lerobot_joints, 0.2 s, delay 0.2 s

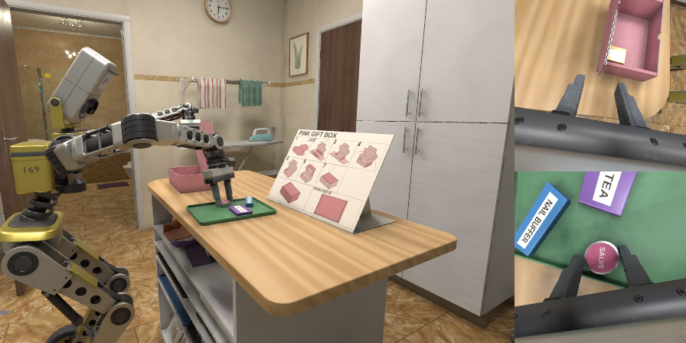R joints 115 47 -123 87 -85 79 95, 522 -330 22, 11 -19 -97, -86 -50 0, 51. L joints 108 35 -94 38 -45 100 -77, 573 250 193, 1 -65 -76, -100 -2 0, 43. Torso joints 282. Base. Camera 167 -1319 319, 43 88 -18, 90 -44 0
{"right_j1.pos": 115.5, "right_j2.pos": 46.8, "right_j3.pos": -122.9, "right_j4.pos": 86.6, "right_j5.pos": -84.9, "right_j6.pos": 78.7, "right_j7.pos": 95.3, "right_grip.pos": 47, "left_j1.pos": 107.9, "left_j2.pos": 35.1, "left_j3.pos": -93.6, "left_j4.pos": 37.8, "left_j5.pos": -45.5, "left_j6.pos": 99.5, "left_j7.pos": -77.1, "left_grip.pos": 39, "t1.pos": 282.5, "forward.pos": 0.0, "left.pos": 0.0, "turn_left.pos": 0.0}

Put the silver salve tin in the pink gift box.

{"right_j1.pos": 116.7, "right_j2.pos": 46.7, "right_j3.pos": -122.4, "right_j4.pos": 86.4, "right_j5.pos": -84.1, "right_j6.pos": 80.2, "right_j7.pos": 94.6, "right_grip.pos": 37, "left_j1.pos": 107.9, "left_j2.pos": 35.2, "left_j3.pos": -93.6, "left_j4.pos": 37.9, "left_j5.pos": -45.5, "left_j6.pos": 99.5, "left_j7.pos": -77.1, "left_grip.pos": 39, "t1.pos": 282.8, "forward.pos": 0.0, "left.pos": 0.0, "turn_left.pos": 0.0}
